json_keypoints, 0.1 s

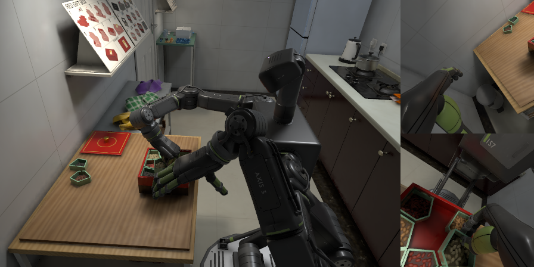R 405 -19 133, 8 -1 -100, -98 16 -8, 0, tips 15 40 124, 23 53 125, 6 53 125, -10 43 56, -22 42 50. L 302 330 342, -1 1 -100, -100 0 1, 96, tips 15 30 113, 21 -123 113, 4 -124 114, -12 -124 110, -29 -119 91. Base. Camera 282 786 798, 1 -84 -54, -100 -4 4
{"right": {"points": [396.3, -17.9, 252.7, 415.2, -20.7, 133.8, 395.5, -17.6, 132.3], "thumb": [14.9, 39.9, 124.2], "index": [23.3, 53.0, 125.3], "middle": [6.4, 53.4, 124.8], "ring": [-9.9, 43.2, 55.5], "little": [-21.8, 41.8, 50.4]}, "left": {"points": [303.1, 329.1, 462.5, 244.0, 330.1, 343.1, 359.9, 330.0, 341.9], "thumb": [15.1, 30.1, 112.9], "index": [21.1, -123.1, 112.8], "middle": [4.0, -123.5, 113.9], "ring": [-12.3, -123.8, 110.5], "little": [-28.7, -118.8, 90.6]}, "base": [0.0, 0.0, 0.000]}

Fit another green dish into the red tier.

{"right": {"points": [390.3, -17.1, 244.5, 412.5, -20.9, 126.2, 392.9, -17.3, 124.1], "thumb": [16.6, 54.1, 118.2], "index": [21.6, 45.5, 122.4], "middle": [5.8, 46.7, 121.4], "ring": [-10.3, 42.6, 55.7], "little": [-21.1, 41.0, 51.0]}, "left": {"points": [303.1, 328.7, 462.5, 243.9, 329.8, 343.1, 359.9, 329.7, 341.9], "thumb": [15.2, 30.3, 112.8], "index": [21.5, -123.0, 113.0], "middle": [3.9, -123.4, 114.5], "ring": [-12.8, -124.3, 110.8], "little": [-29.0, -120.3, 89.8]}, "base": [0.0, -0.1, 0.000]}
